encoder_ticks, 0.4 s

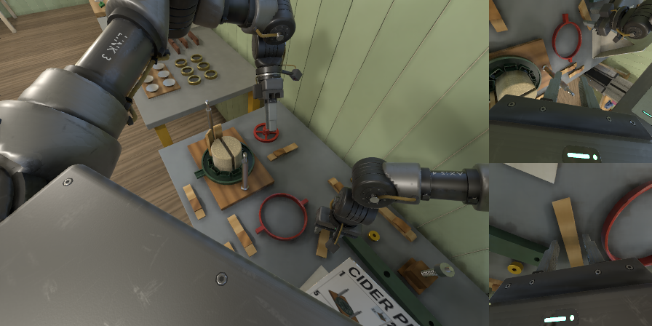R joints 83 11 -120 108 -63 -16 -3, 403 -103 30, 0 -1 -100, -16 99 -1, 46. L joints 105 18 -124 69 -70 63 85, 526 167 259, -52 -37 -77, -63 -45 64, 34. Torso joints 740. Base. Camera 114 34 684, 50 27 -82, 47 -88 0
2995,2169,686,3281,1336,1870,2011,46,3241,2249,637,2838,1247,2761,3017,34,740,0,0,2048

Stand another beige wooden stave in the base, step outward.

2974,2168,678,3258,1349,1855,1990,46,3241,2249,637,2838,1247,2761,3017,34,740,0,0,2048
